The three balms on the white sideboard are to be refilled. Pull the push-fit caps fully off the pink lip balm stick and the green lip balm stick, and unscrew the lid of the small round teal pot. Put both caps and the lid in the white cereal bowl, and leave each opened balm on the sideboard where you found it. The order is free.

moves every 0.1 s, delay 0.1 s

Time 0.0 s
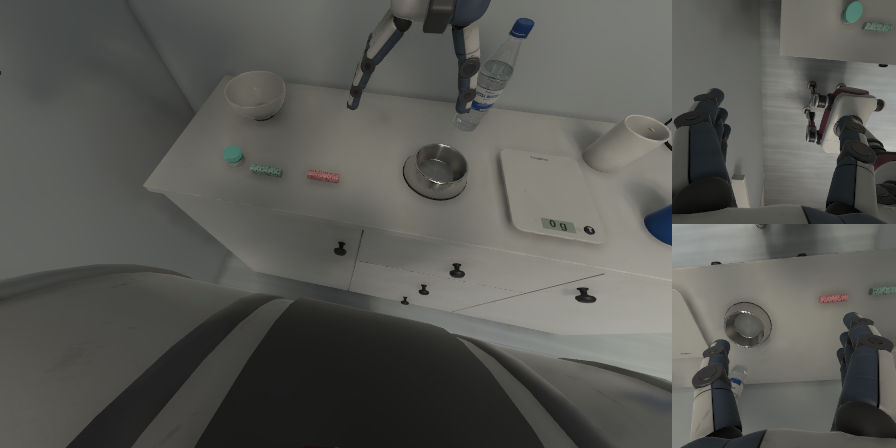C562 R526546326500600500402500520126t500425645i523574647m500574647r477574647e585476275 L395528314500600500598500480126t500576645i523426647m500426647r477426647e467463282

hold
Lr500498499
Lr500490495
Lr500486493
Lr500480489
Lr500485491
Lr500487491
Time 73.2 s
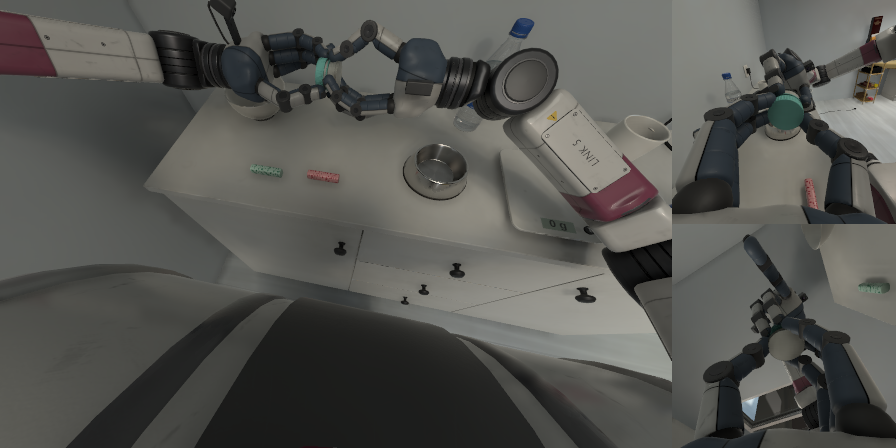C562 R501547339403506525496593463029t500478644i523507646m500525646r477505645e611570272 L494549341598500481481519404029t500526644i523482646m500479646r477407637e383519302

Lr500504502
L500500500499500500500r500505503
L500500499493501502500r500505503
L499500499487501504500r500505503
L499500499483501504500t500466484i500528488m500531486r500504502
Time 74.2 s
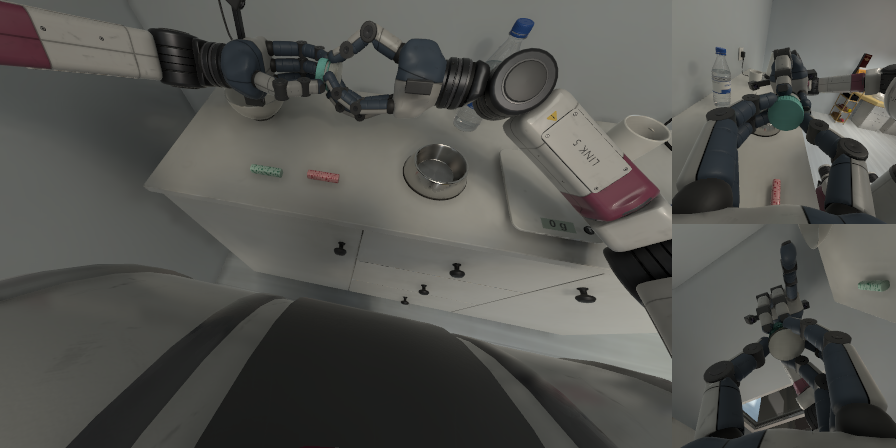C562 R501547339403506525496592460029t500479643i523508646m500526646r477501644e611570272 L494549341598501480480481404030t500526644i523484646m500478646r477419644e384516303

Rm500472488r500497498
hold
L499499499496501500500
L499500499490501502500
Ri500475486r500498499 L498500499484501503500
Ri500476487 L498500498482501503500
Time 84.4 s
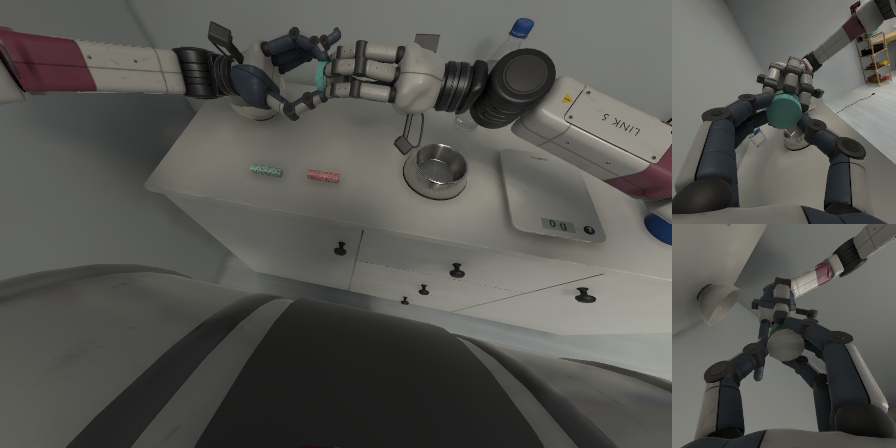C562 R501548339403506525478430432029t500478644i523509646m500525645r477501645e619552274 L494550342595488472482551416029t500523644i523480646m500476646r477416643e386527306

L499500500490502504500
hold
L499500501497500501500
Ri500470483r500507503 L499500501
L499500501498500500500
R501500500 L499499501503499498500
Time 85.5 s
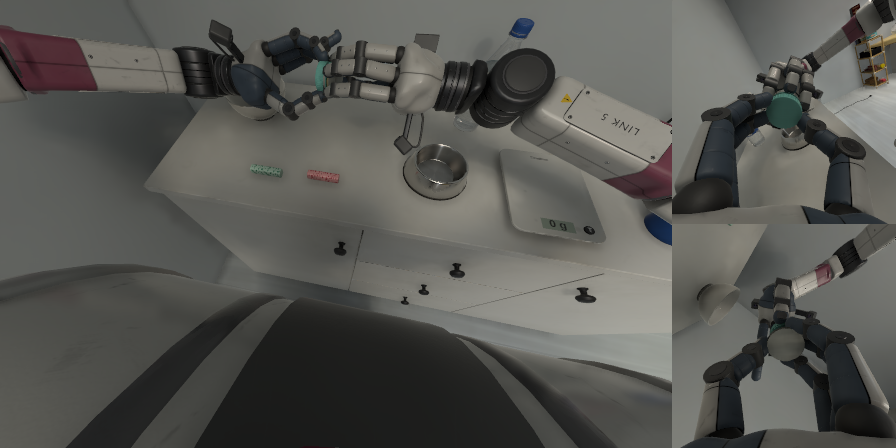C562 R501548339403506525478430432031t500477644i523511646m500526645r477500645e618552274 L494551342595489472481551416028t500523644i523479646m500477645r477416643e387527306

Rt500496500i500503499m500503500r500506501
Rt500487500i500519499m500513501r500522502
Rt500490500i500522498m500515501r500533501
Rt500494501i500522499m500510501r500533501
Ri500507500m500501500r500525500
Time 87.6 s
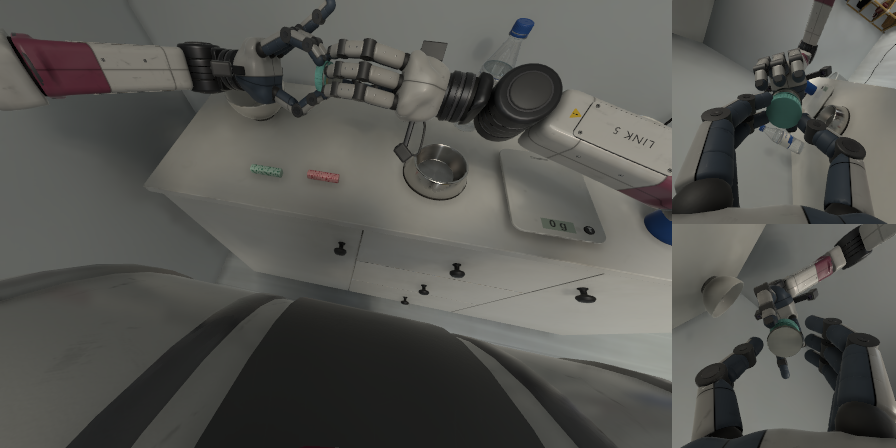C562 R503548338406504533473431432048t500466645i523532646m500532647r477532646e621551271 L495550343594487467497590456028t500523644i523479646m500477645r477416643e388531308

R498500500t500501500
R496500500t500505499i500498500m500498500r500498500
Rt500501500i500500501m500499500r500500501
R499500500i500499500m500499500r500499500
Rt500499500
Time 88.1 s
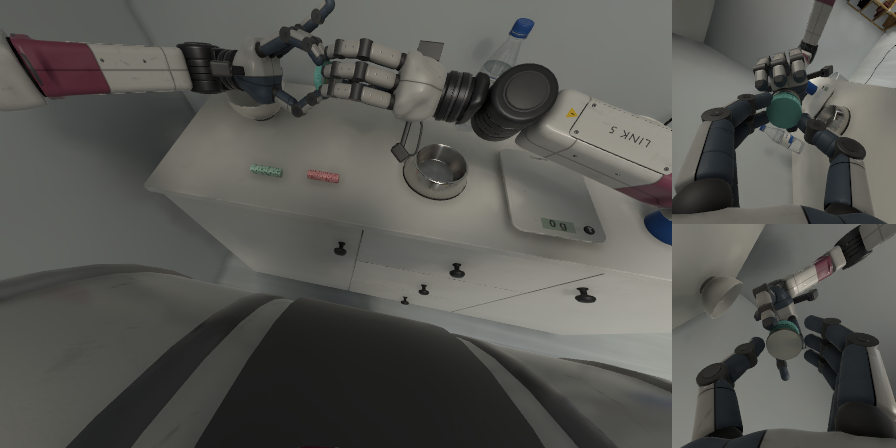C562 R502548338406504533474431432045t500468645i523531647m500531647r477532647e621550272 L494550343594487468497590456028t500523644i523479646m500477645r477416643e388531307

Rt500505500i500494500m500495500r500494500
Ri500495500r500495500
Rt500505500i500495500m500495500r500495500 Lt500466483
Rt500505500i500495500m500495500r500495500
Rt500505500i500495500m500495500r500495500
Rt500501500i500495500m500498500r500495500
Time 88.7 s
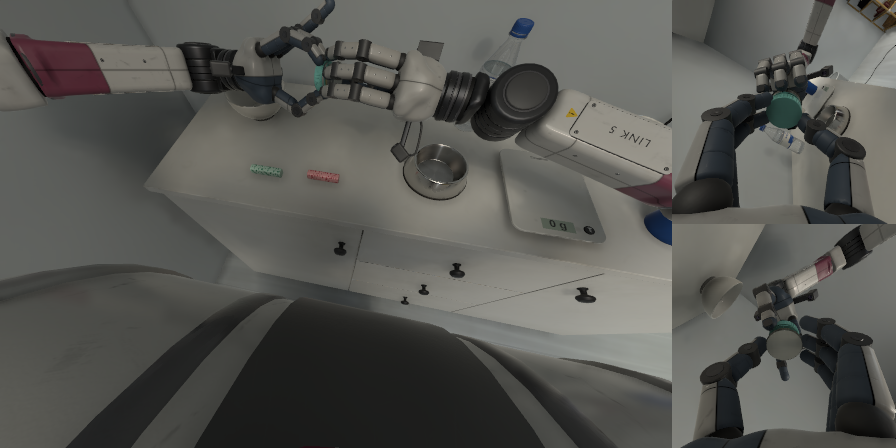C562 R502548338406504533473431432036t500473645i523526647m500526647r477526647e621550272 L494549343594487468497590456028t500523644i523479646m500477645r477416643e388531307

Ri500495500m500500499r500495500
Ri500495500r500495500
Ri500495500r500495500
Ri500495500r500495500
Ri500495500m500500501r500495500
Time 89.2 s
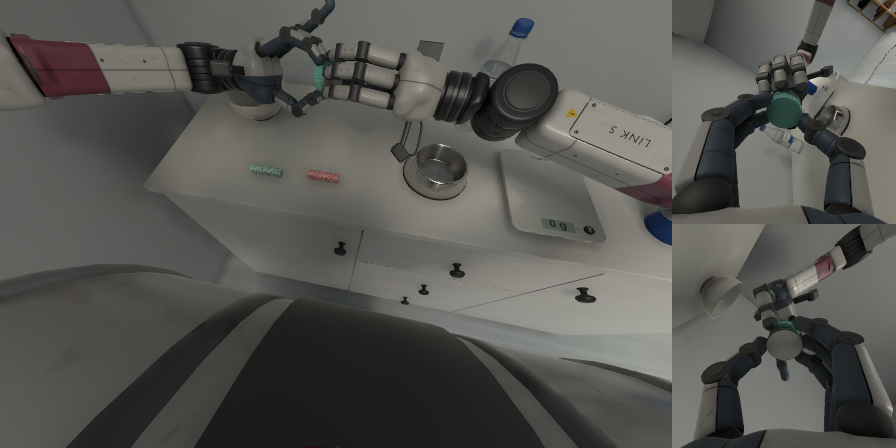C562 R502548338406504533473431432035t500473645i523519647m500526646r477519647e621550272 L494549343594487468497590456028t500523644i523479646m500477645r477416643e388531307

Ri500495500r500495500
Ri500495500r500494500
Ri500495500r500494500
Ri500495500r500494500
Ri500494499m500500499r500499499
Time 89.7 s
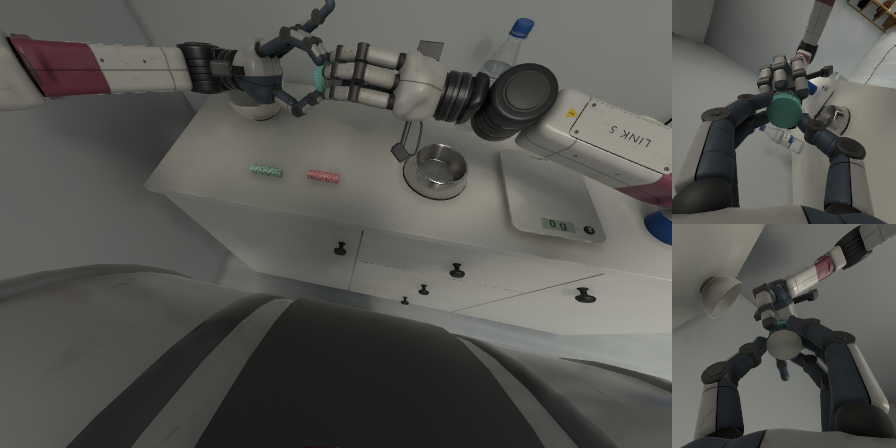C562 R502548338406504533473431432036t500473645i523511647m500526647r477512647e621550272 L494550343594487468497590456028t500523644i523479646m500477645r477416643e388531307

Ri500494500
Rt500516495i500494497m500491498r500490496
Rt500527489i500489494m500485496r500483493
Rt500529487i500488493m500484495r500482492
Rt500529487i500488494m500484495r500482492
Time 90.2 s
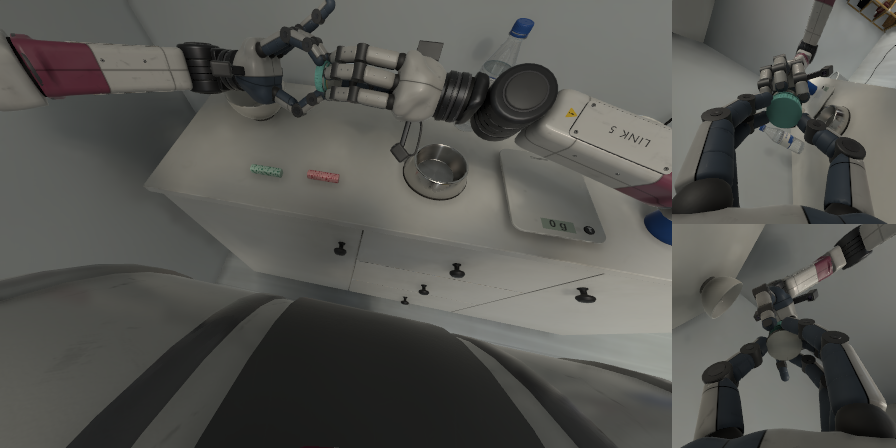C562 R502548338406504533474431432031t500475645i523506646m500524646r477510647e621550272 L495550343594487468497590456028t500523644i523479646m500477645r477416643e388531308

Rt500532485i500487494m500481494r500480491
Rt500534482i500487494m500479493r500478490
Rt500536480i500487493m500477492r500477489
Ri500491495
Rt500533482i500493496m500471489r500481490 L499501500496500502500
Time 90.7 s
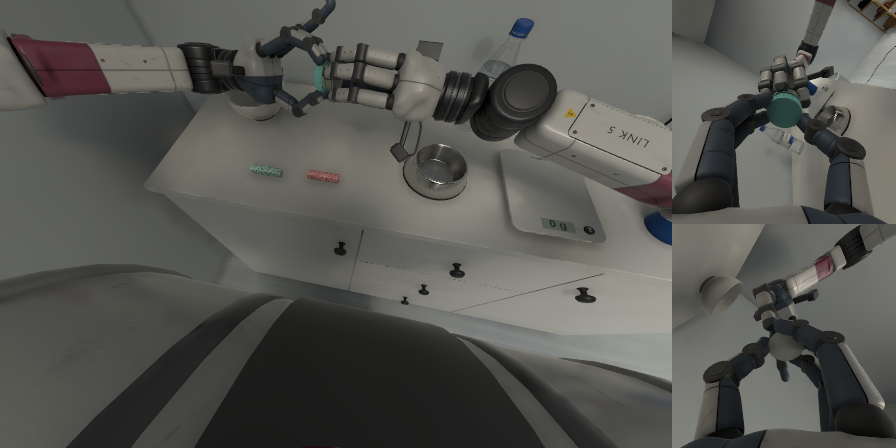C562 R502548338406504533473431432029t500480643i523495641m500527647r477506646e621551272 L495549343594487467497590456028t500523644i523479646m500477645r477416643e388531308

Rt500531483m500469488r500484492 L499502500489501504500
L499503500484501506500
L499503500483500506500
Rt500530484i500500501m500468488r500487494 L498502500486500505500
Rt500527486r500491495
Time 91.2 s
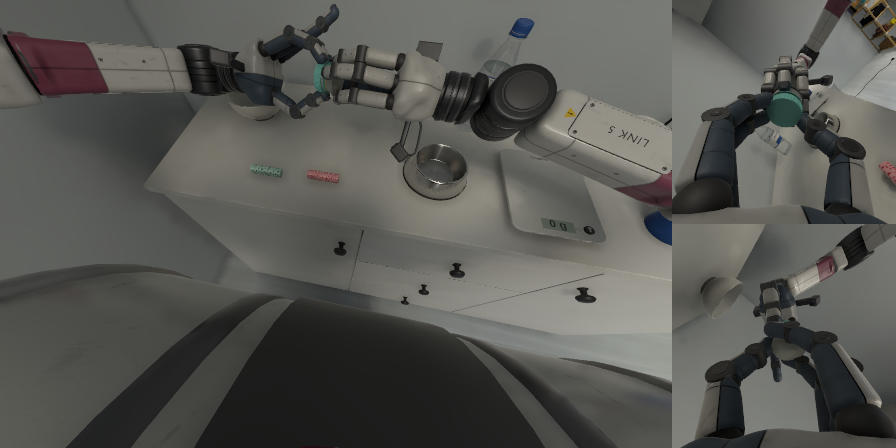C562 R502548338406505533473431433029t500483642i523489637m500530647r477497642e621550272 L495550342594487469491579439028t500523644i523479646m500477646r477416643e387530307

L499502502
hold
hold
L499501502505499499500
L499501503510499497500t500473489i500524490m500521492r500496498
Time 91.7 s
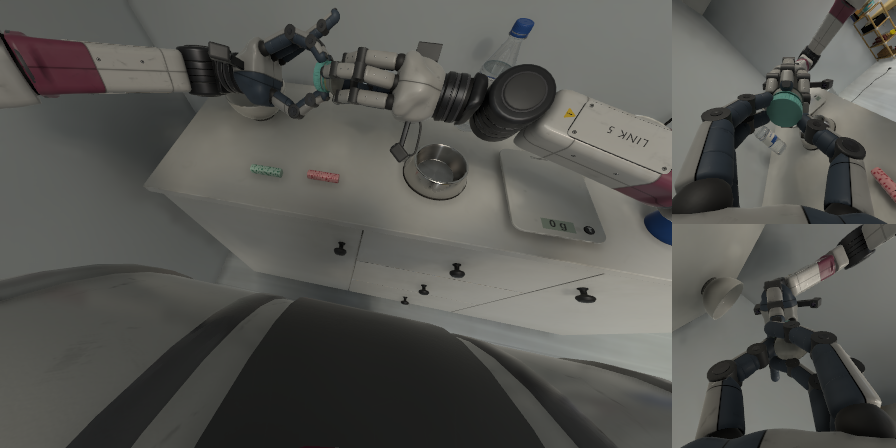C562 R502548339406504533473430433029t500484642i523489638m500531648r477488637e621550272 L495550342594487469489576435028t500523644i523480646m500477646r477416643e387530307

Rt500526486i500498499m500463486r500499500 L499502503507499498500t500491497i500509497m500508498r500499499
L499502502t500501500i500499500m500499500r500501500
Lt500502500i500498500m500498500r500501501
R500498498501500500500 Lt500502500i500498500m500497500
L499501501500500500500
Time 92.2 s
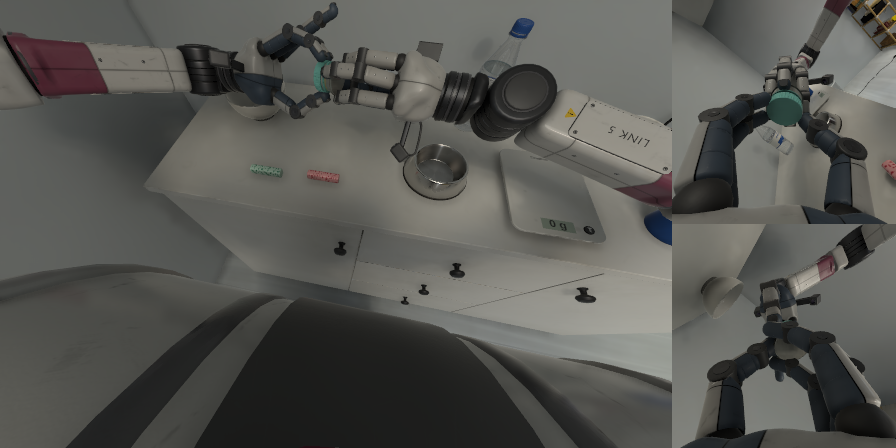C562 R502548338406505533473431433029t500485642i523488638m500531648r477487637e621550272 L495550342594487468492582443034t500526644i523476646m500475646r477415643e388530307

Rt500523489i500500501r500500501 Lt500501500i500497500m500499500r500498499
R500500500t500517493i500503502m500466488r500503502 Lm500501500r500497498
Rt500511497i500506504m500469490r500505504 Li500497500
Rt500506499i500508504m500472491r500508504 Li500499500r500497498
Rm500472491 Lt500501500m500499500r500494496
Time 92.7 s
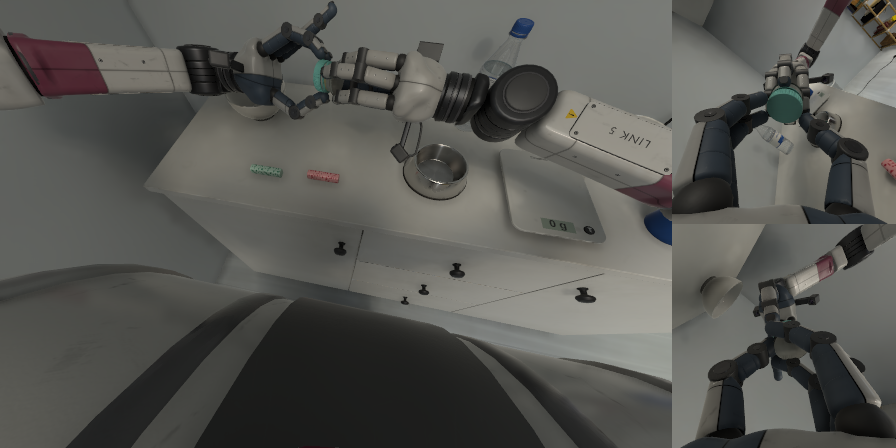C562 R502548338406504533473431432029t500484643i523490639m500531648r477490639e621550272 L494550343594487468492582443035t500527644i523473647m500474646r477414642e388530307

Rt500515494i500501501m500470490r500503502 Lt500505501i500497500m500495501r500489492
Rt500520490i500499499m500469489r500500501 L501500500500501501500r500492494
L501499499501502501500t500505500i500497500r500489491
Rt500522491i500498500m500468489r500499500 L501498498501504500500t500503500m500498500r500490492
Rt500520491i500500501 L501498498501506501500
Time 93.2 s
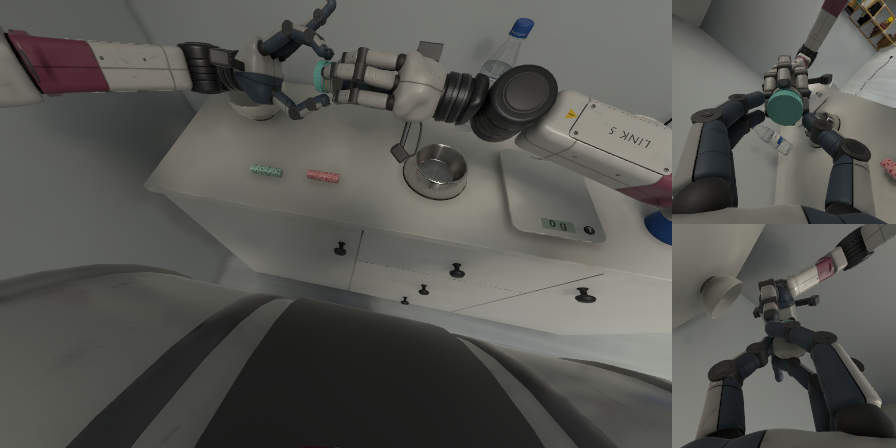C562 R502548338406504533473431432029t500483644i523490639m500530647r477490640e621550272 L495550342593488466491582444044t500531645i523470647m500470647r477406637e388530308

Rm500467488 L502498498501507501500r500493494
Rt500518493i500501501m500468489r500501501 L502497498501507501500
Rt500512496i500504502m500471490r500504502
Rt500510497m500472491 L500499499r500498498
Rt500515494i500502501m500470490r500502501
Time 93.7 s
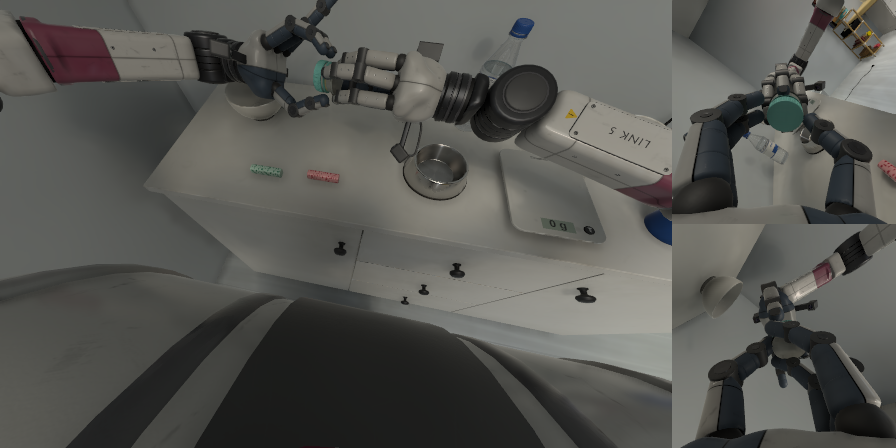C562 R502548338406504533473431432030t500482644i523490640m500530647r477490640e621550272 L495549341590490457484583446045t500532645i523469647m500469647r477399631e392529311

Rt500520492i500499500m500469489r500499500
Rt500522490i500499499m500468488r500499499 Lt500497500i500503500m500503500
Ri500498499r500498499 Lt500494499i500505499m500505499r500499499
Rt500520491i500500501r500500501 L499500501t500497500i500503500m500503500r500498498
Rt500512495i500505503m500473491r500504503 Lt500496500i500505500m500505500
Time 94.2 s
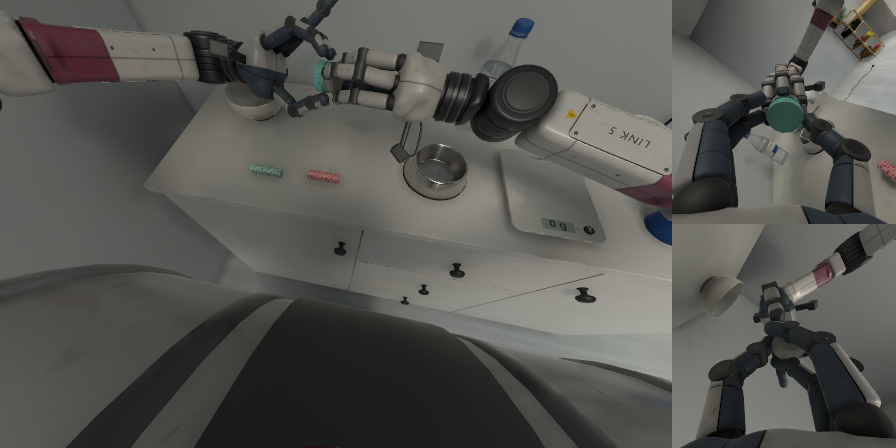C562 R502548338406504533473431432029t500482644i523489639m500529647r477489639e621550272 L495548341590489457484583446040t500529644i523472646m500472646r477400632e392529310

Rt500511496r500505503 Lt500496500m500504500r500497497
Rt500514495i500503502m500471490r500502501 Lt500496500i500505500m500505500
Rt500518493i500501501m500469489r500500499 Lt500501500i500505500m500500499
Rt500523490i500499499m500468488r500498499 Li500505500m500500499
Li500505500
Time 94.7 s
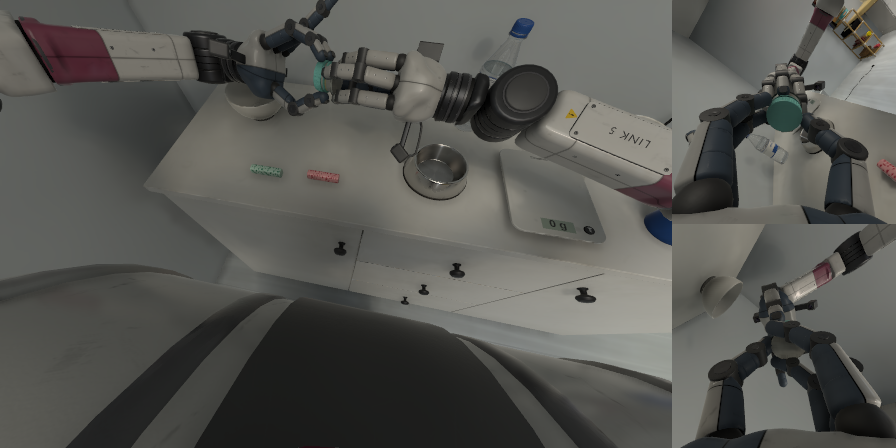C562 R502548338406504533473431432030t500481645i523490640m500529647r477489639e621550272 L495549341590489457484583446036t500528645i523478646m500474647r477401632e392529310

Rt500522490i500499500r500500501 Li500505500
Rt500518492i500501501m500469489r500502501 Lt500486496i500509497m500509498r500498498
Rt500512496i500504503m500472491r500505503 Lt500476492i500515494m500517496r500502501
Rt500511497i500505503m500473492r500505503 Lt500480494i500512495m500513497r500505504
Rt500514495i500503502m500471490r500502501 Lt500478492i500515494m500516495r500506504
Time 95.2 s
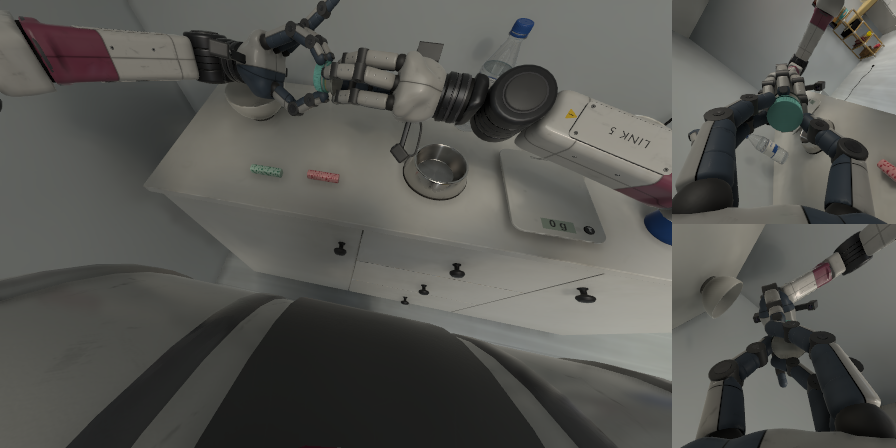C562 R502548338406504533473431432030t500481645i523490640m500529647r477489640e621550272 L495549341590489457484583446033t500526644i523482646m500476646r477404635e392529310

Rt500519492i500501500m500469489r500500499 Lt500475490i500518492m500519493r500504503
Rt500523489i500499499m500468488r500498499 Lt500474489i500520492m500521493r500502501
hold
Rt500520491i500500501m500473491r500501501 Lr500499500
Rt500512496i500504503m500476493r500504503
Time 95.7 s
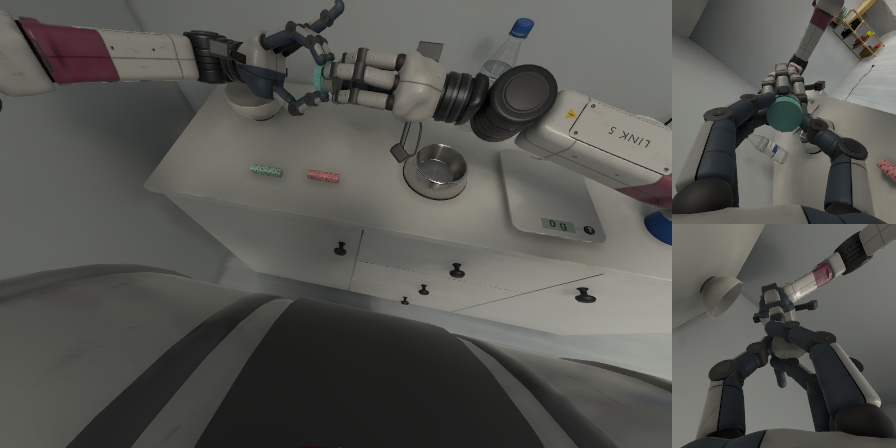C562 R502548338406504533473431432029t500482645i523490640m500529647r477488639e621550272 L495549341590490457484583446032t500525644i523482646m500476646r477414642e392529310

Rt500507498i500507504m500480495r500507504
R501500499t500504499i500509505m500484497r500510505 Lr500501500
R502500499 Lr500503502
R503500499t500504498m500484497
R504499498t500503498i500508504m500485497r500508504 Lr500504502
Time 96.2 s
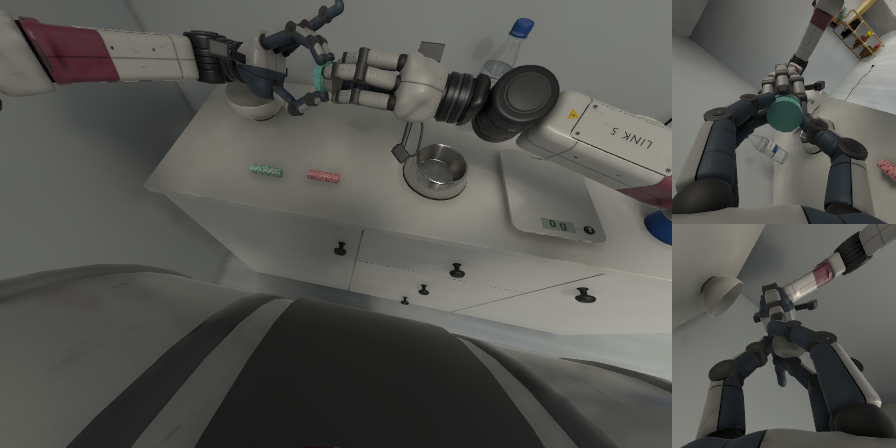C562 R503548338406504533473431432032t500481645i523492642m500530648r477492641e621550272 L495549341590490457484583446032t500525644i523482646m500476646r477413641e392529310

R504499498 Lt500473489i500521491m500522492r500501500
R504500498 Lt500469486i500524489m500525490
Lt500466483i500527487m500528489r500502501
Lt500465482i500528486m500529488r500504502
Rt500504499
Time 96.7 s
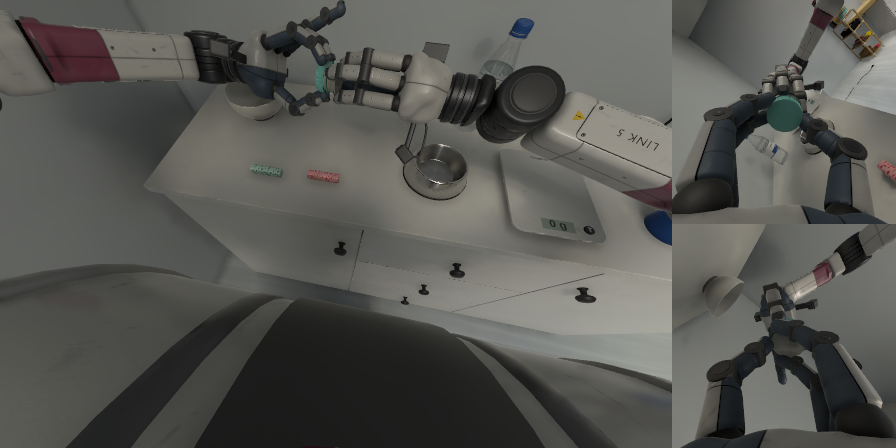C562 R504548338406504533473431433033t500479645i523495643m500530649r477495643e622550271 L495549341590490457484583446031t500525644i523482646m500476646r477416643e392529311

Lr500503501
R501499498m500486497
Lr500503501
R500499497
R500498497
R501498497
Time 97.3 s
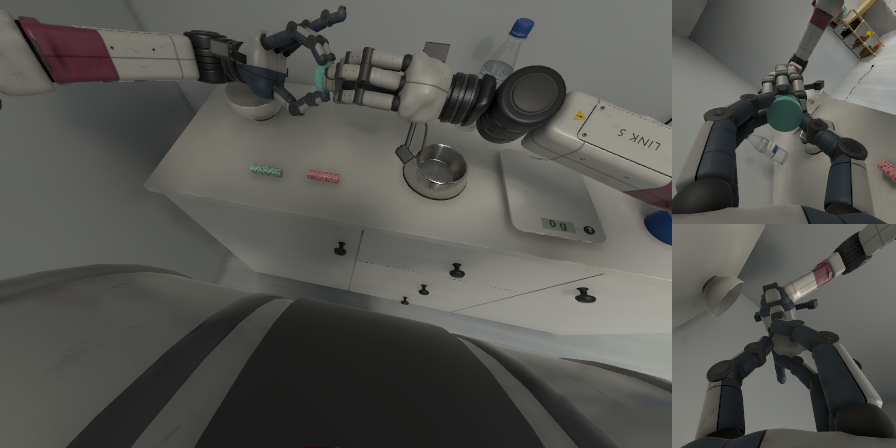C562 R504548337406504534473431433033t500479645i523495643m500530649r477495643e622550271 L495548341590490457484583446031t500525644i523482646m500476645r477421645e392529310

R503498496
R504499496
R505500497t500504499i500504502m500488497r500503502 Lt500467484i500527487m500528489
R504500498t500503499r500502501 Lt500473488i500522490m500523491r500502501
Lt500476491i500520492m500521493
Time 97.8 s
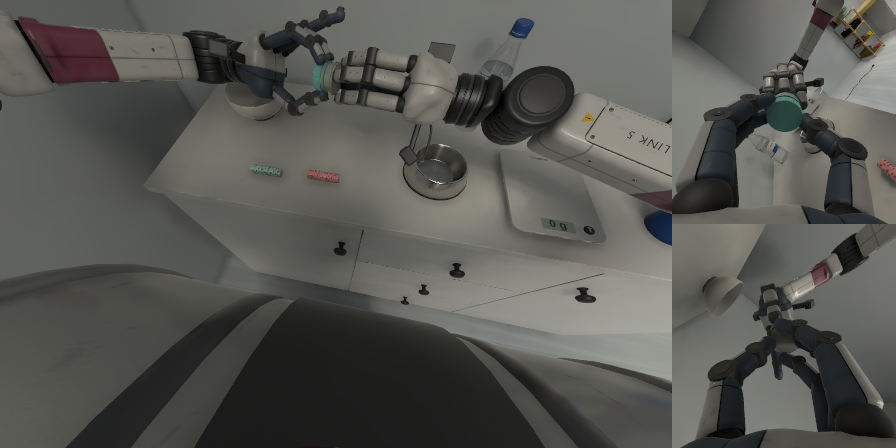C562 R505547336406504533473431432019t500482645i523499645m500519647r477499645e624550269 L495549341590490457484583446031t500525644i523482646m500476646r477422645e392529310

Rt500502499i500502500r500503500 Lr500501500
Rt500499501i500504501m500501501r500505501
Rt500503501m500496501
hold
Rt500504500m500495500
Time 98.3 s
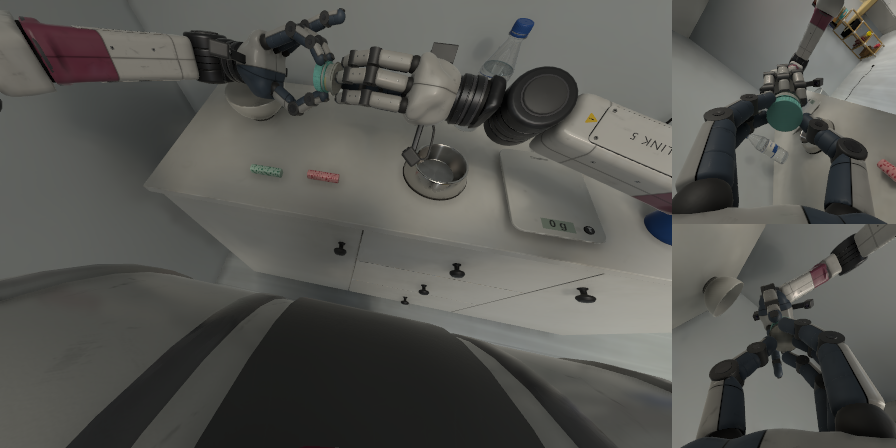C562 R506547336406504533473431432015t500483645i523503646m500516647r477503646e624550269 L495549341590489457484583446031t500525644i523482646m500476646r477423645e392529310

Rt500505500m500494500
Rt500499502i500508503m500501501r500508503
Rt500481506i500526507m500518504r500527507
Rt500460506i500563502m500544504r500563502
Rt500449501i500579488m500549502r500579488
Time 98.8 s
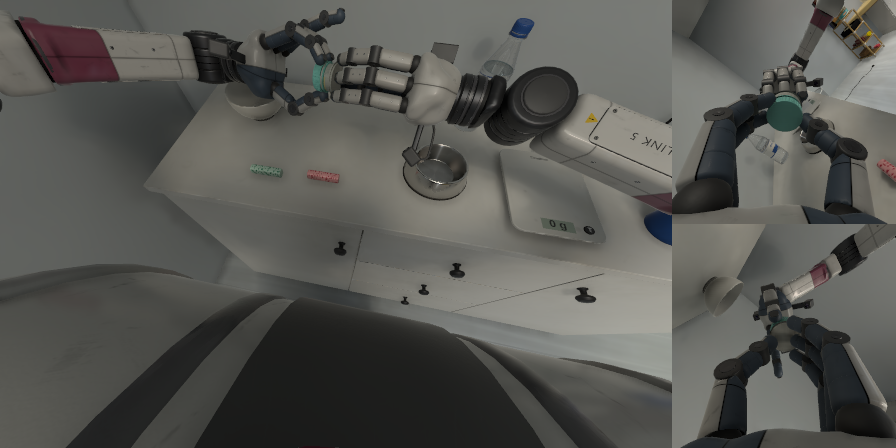C562 R506547336406504533473431432024t500478649i523519652m500520650r477520652e624550269 L495549341590489457484583446031t500525644i523482646m500476646r477423645e392529310

Rt500456496i500565481m500542496r500564482
Rt500471494m500527494
Rt500483495i500516490r500515491
Rt500490497i500512490r500512491
Rt500495498m500500499r500509493
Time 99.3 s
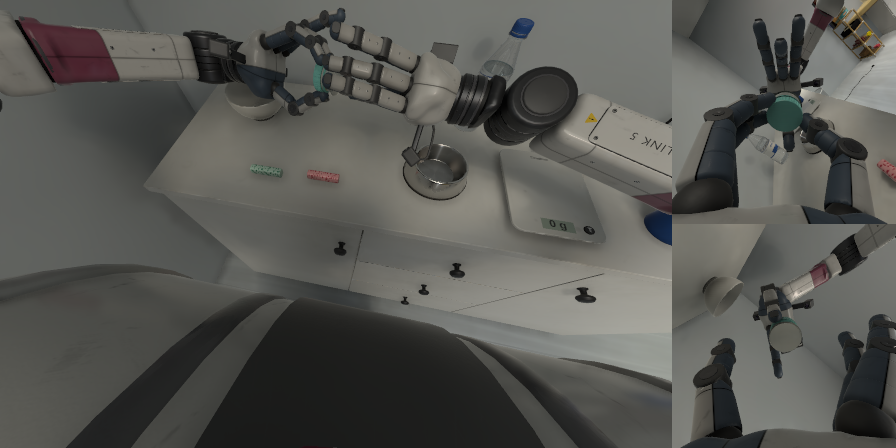C562 R506547336406504533473431432126t500429647i523596635m500573647r477595635e624550269 L495549341590489457484583446031t500525644i523482646m500476646r477423645e392529310

Rt500507499m500490500
Rt500510499i500503498m500488500
Rt500510499m500489500
R499500500t500508499m500490500
R499500500500501500500t500507499m500489499
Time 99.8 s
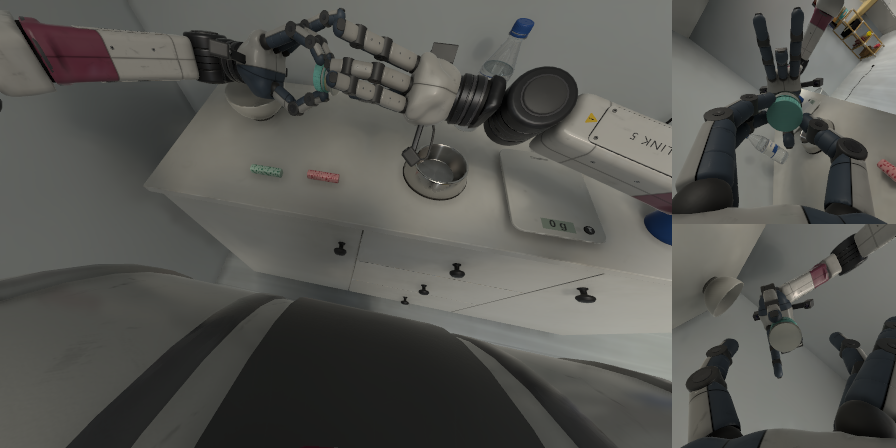C562 R506547336406504533473431432106t500436645i523603629m500560647r477601630e624550269 L495549341590489457484583446031t500525644i523482646m500476646r477423645e392529310

R499500500t500506500m500489500
R499500500499501500500t500507500m500489500
R498500501t500507500m500488500
R498500501499501501500t500508500m500488500
R498500500t500509500m500489500
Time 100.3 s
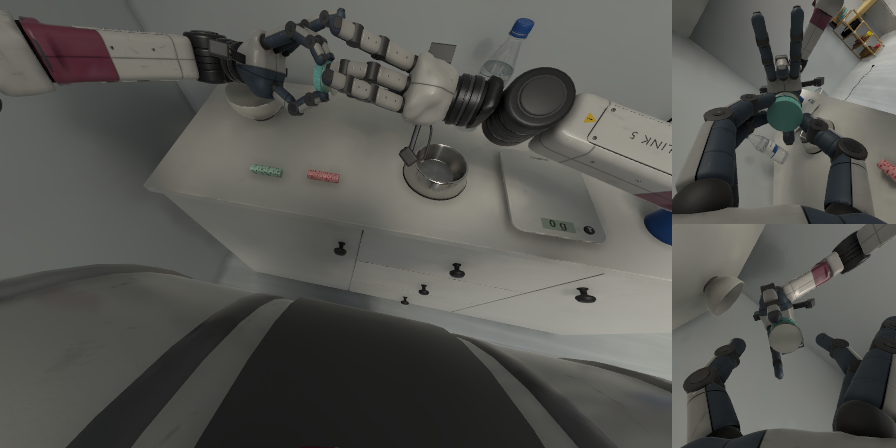C562 R505547336406504534472431433080t500445645i523603629m500543647r477601630e624549269 L495549341590489457484583446031t500525644i523482646m500476646r477423645e392529310

R498500500499501500500t500509500m500495500
R498499500500502500500t500509500m500496500
R498500500500502500500t500509500
R498500501t500509500m500498500
R498500501499501501500t500501500m500497500
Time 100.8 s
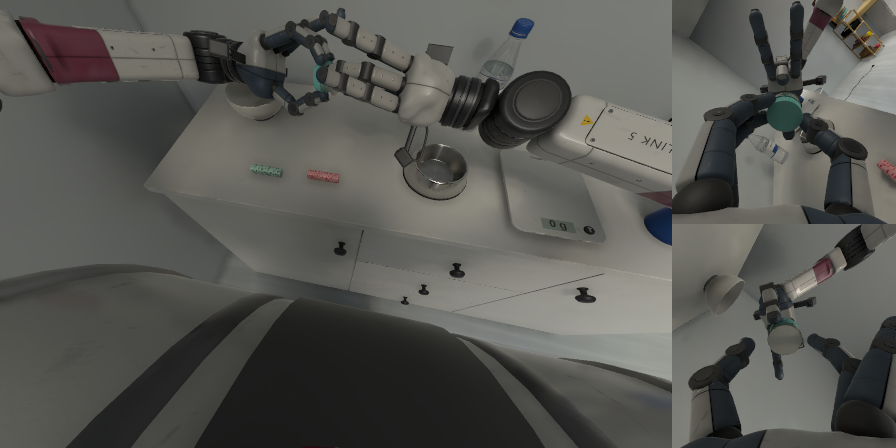C562 R504547336407504537471430435060t500457645i523603629m500535647r477601630e624547270 L495549341590489457484583446031t500525644i523482646m500476646r477423645e392529311

R498500500499502501500t500510498i500498501m500481495r500499500
R498500500t500505500i500500499m500499500r500501499
R498499500499501500500t500504500i500501499r500503497
R498500501m500510502r500504496
R498500501499501500500
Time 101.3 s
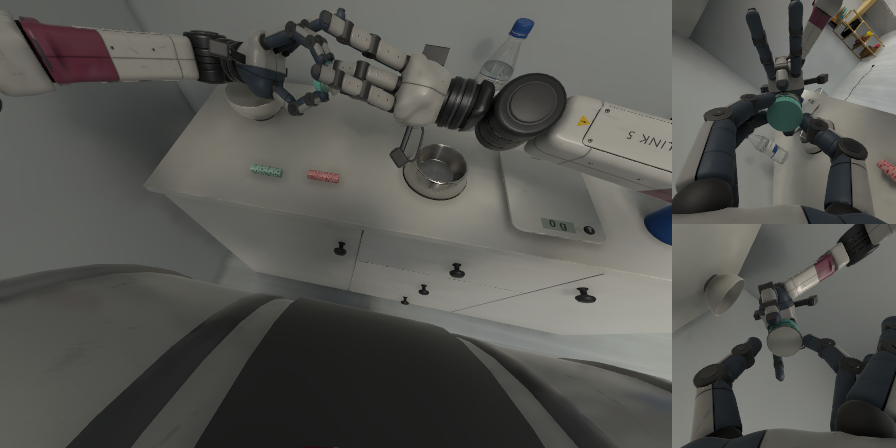C562 R503547336408504539470428437049t500464645i523603629m500531646r477600632e623545271 L495549341590489457484583446031t500525644i523482646m500476646r477423645e392529310

R498500500m500502500r500504496
R498500500500501500500r500504496
R499500500499502501500r500504496
R499500500
hold
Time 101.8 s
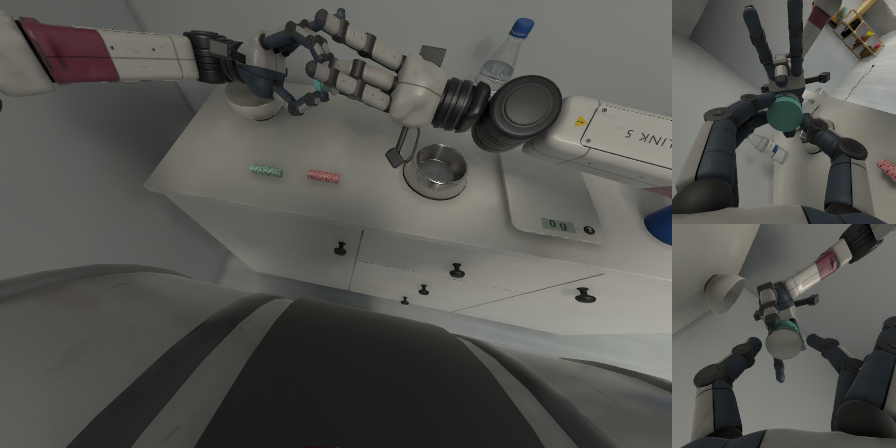C562 R502547337409504541469427438052t500464645i523603629m500534647r477600632e623543272 L495549341590489457484583446031t500525644i523482646m500476646r477423645e392529310

R499500501
hold
hold
R500500500500501500500
hold
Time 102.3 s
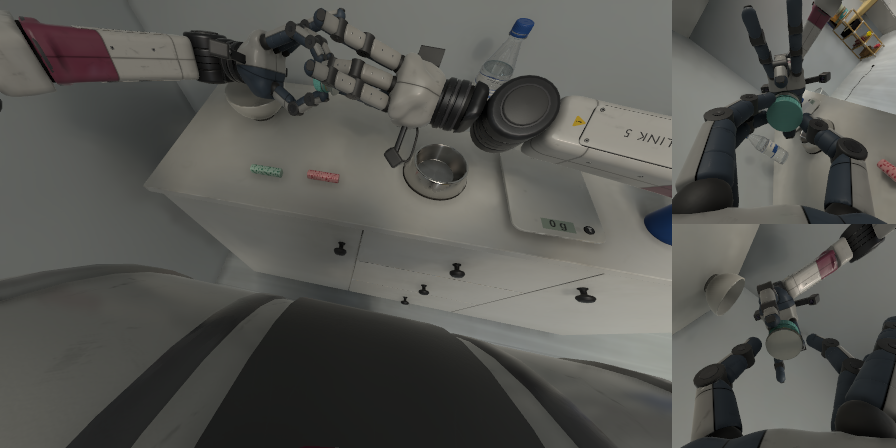C562 R501547337409504541469427439052t500464645i523603629m500534647r477599632e623542272 L495549341590489457484583446031t500525644i523482646m500476646r477423645e392529310

hold
Rt500502500m500498500r500503497
Rt500505500m500495500
Rt500505500m500495500
Rt500505500m500495500
Rt500506500m500495500
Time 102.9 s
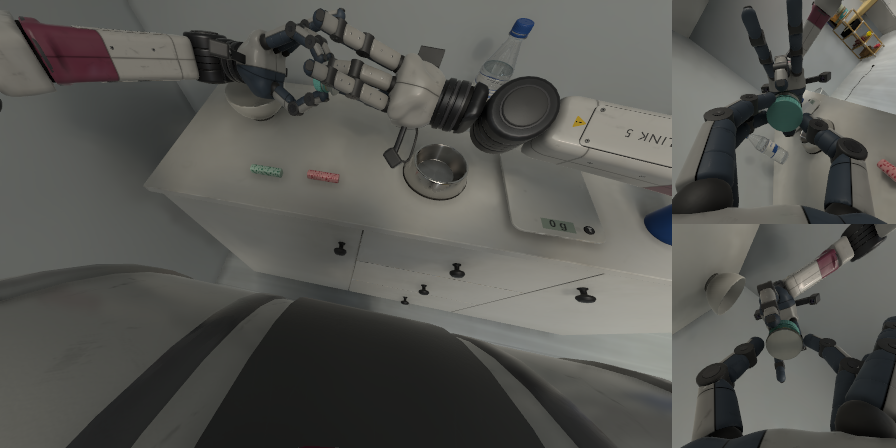C562 R501547337409504542469427439045t500468645i523603629m500530647r477599633e623541272 L495549341590489457484583446031t500525644i523482646m500476646r477423645e392529310

Rt500506500m500495500
Rt500506500m500495500
Rt500506500m500495500
Rt500503499m500497499
Rt500517494i500496503m500474490r500502498
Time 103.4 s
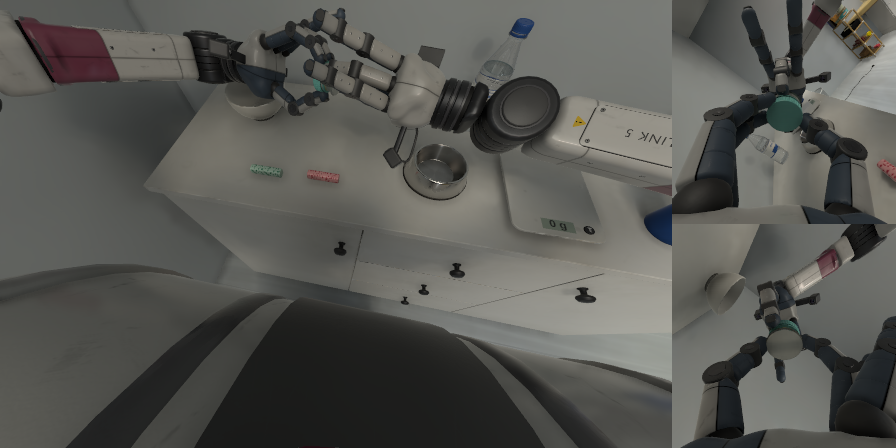C562 R501547337409504542469427439033t500474646i523603629m500525647r477599633e623541272 L495549341590489457484583446031t500525644i523482646m500476646r477423645e392529310

Rt500531485i500494505m500455474r500499501
Rt500538479i500494505m500447463r500496503
Ri500494505m500448464r500495504 Lt500474490m500522492r500499500
Rt500537480i500494505r500494504 Lt500470487i500523490m500525490
Ri500493505m500447463r500494504 Lt500467484i500526488m500528488
Ri500493504 Lt500465482i500527486m500530486
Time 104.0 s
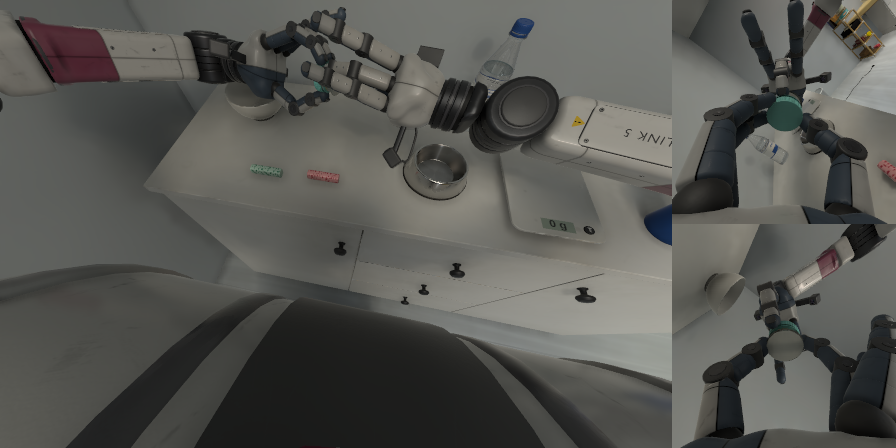C562 R501547337409504542469427439028t500477644i523595636m500523646r477593637e623541272 L495548341590489457484583446031t500525644i523482646m500476646r477422645e392529311

Ri500493504r500494503 Li500527487
Ri500493504r500494503
Ri500493504r500494503 L499500500496500502500
Ri500493504r500494503 L500501500491500504500
Rr500494503 L500501500488501506500
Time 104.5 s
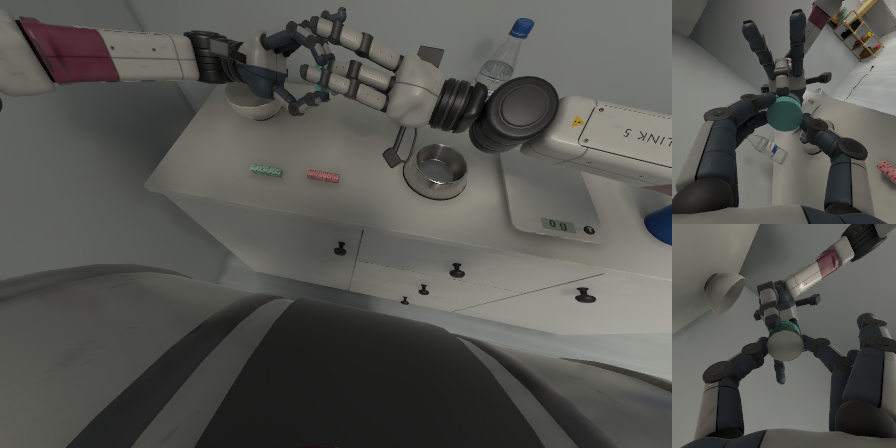C562 R501547337409503542469427439028t500477644i523584642m500523646r477584642e623541272 L495548341590489457483581444031t500525644i523482646m500477645r477422645e392529310

L500501500487501506500
L499500500487501506500
L499500500487500507500
L499501500491500505500
hold
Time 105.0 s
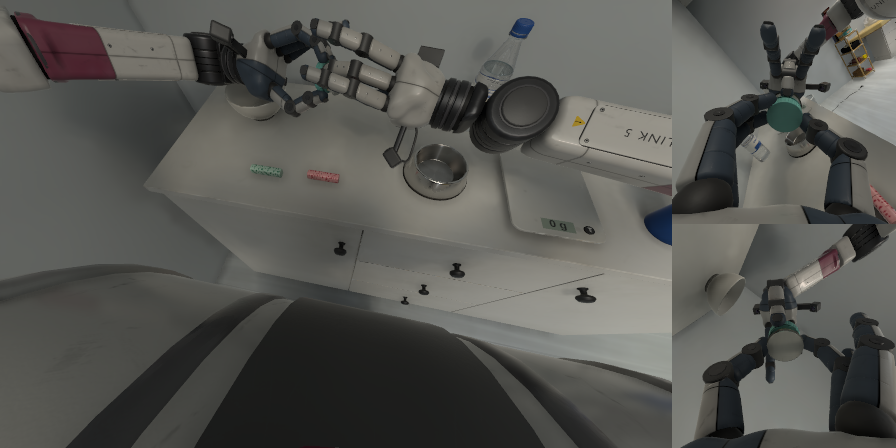C562 R501547337409504542469426440028t500477644i523580645m500523646r477579645e623541272 L495549341590490459475565428031t500525644i523483645m500477645r477422645e392527310

hold
L499500500498500501500
hold
hold
L500501501494501503500
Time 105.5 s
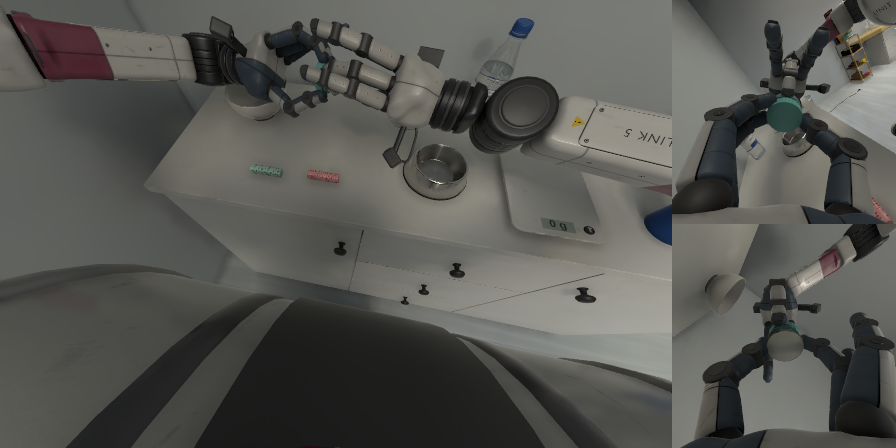C562 R501547337409504542469426440028t500477644i523579645m500523646r477578645e623541272 L495549341591490459474563427031t500525644i523483645m500477645r477422645e392526310

L500501500488501506500
L499500500485501507500
R500499499 L499500499484501508500
L499501500488501506500
Li500524489
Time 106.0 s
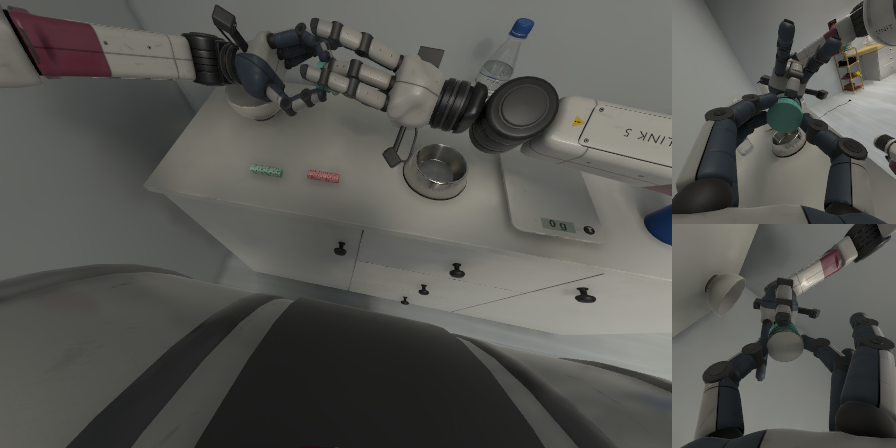C562 R501547337409504542469426440028t500477644i523579645m500523646r477578645e623541272 L495549340591490459468546417031t500525644i523484645m500476645r477422645e392525310

hold
hold
L499501500493500503500
L500502500489500505500
L500502500488501506500
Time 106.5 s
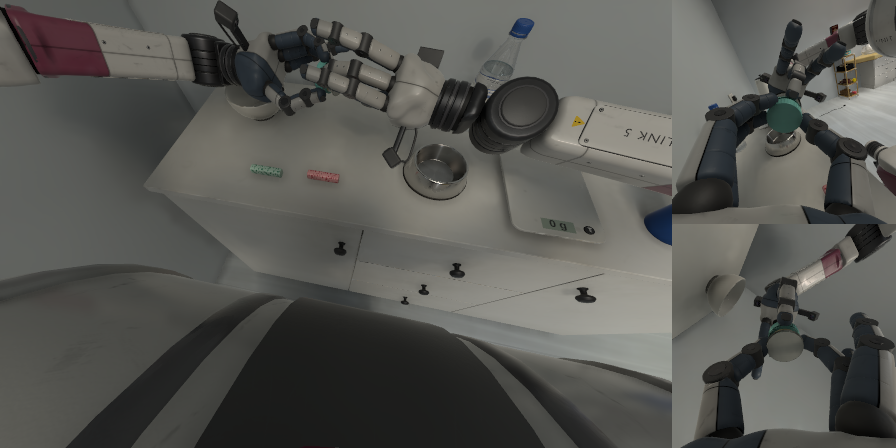C562 R501547337409504542469425441028t500477644i523579645m500523646r477578645e623541272 L495549340591490460467541415031t500525644i523484645m500476645r477422645e392524310

L500502500489501506500
L499503499493501504500
L499503499
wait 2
Rt500520492m500470486
Rt500501500m500499500
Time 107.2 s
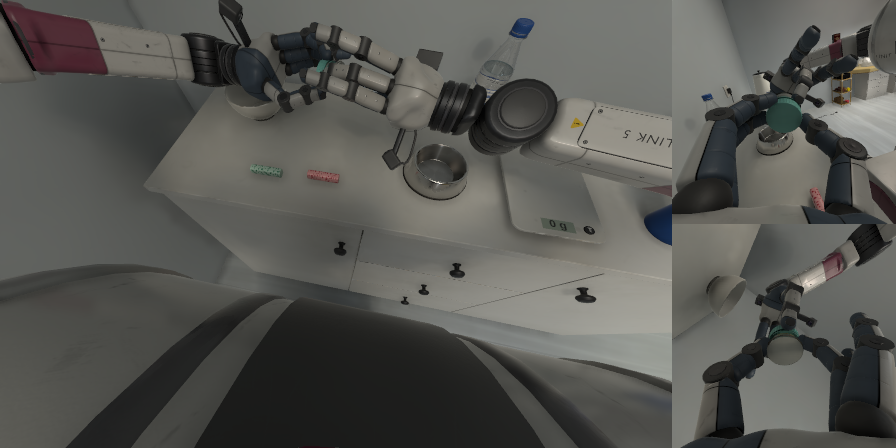C562 R501548337409504542469426440027t500477644i523579645m500522646r477578645e623541272 L495549340591490461464527411031t500525644i523484645m500476645r477422645e392523310

Rt500499500m500501500
Rt500498500m500502500
Rt500498500m500503500
Rt500494500i500507497m500508500r500507497 Lt500466483m500531485
Rt500489500i500514492m500511500r500514492 Lt500468485i500522490m500530487r500501500
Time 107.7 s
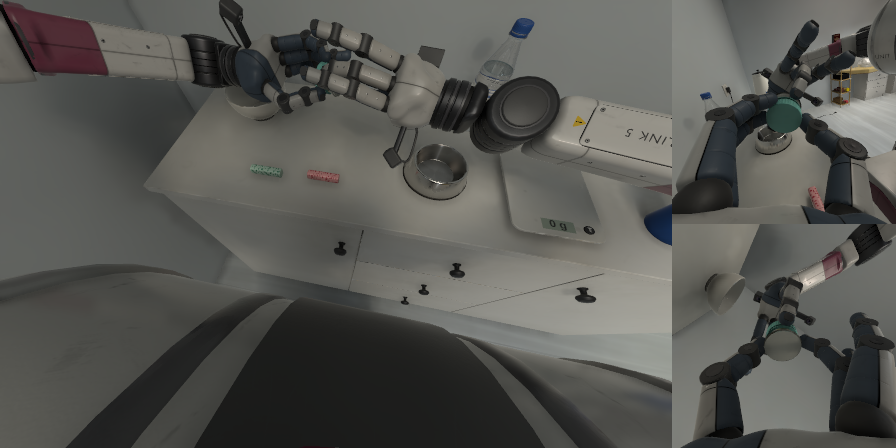C562 R501547337409504542469427439035t500472645i523579645m500525646r477578645e623541272 L495549340591491460464526411031t500525644i523484645m500476645r477422645e392523310

Rt500488500r500518489 Lt500473489i500518493m500526489r500502501
Rt500492500i500508494r500515489 Lt500476491i500515494m500523491
Rt500498500i500512490r500511492 Lr500500501
Rr500506495 Lr500499500
Ri500511491r500504497
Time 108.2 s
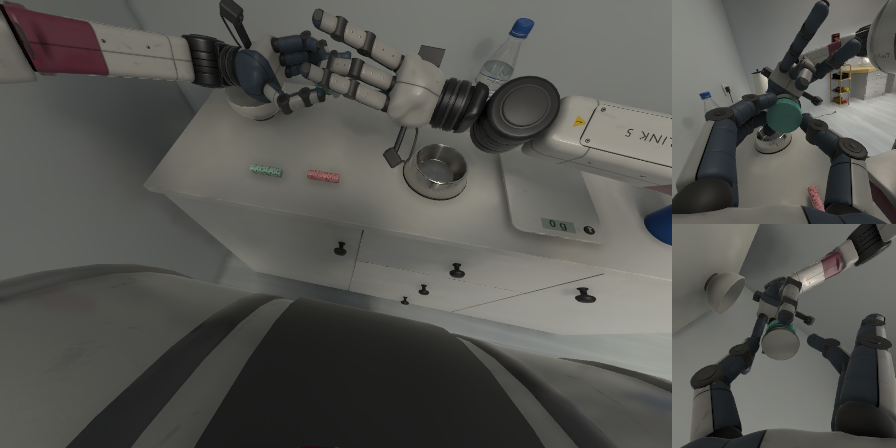C562 R501547337409504542469427439056t500461645i523592638m500535646r477598633e623541272 L495550340591491460464526411032t500525644i523484646m500476645r477424646e392523310

Rr500502498
hold
hold
Ri500501499r500503497
hold
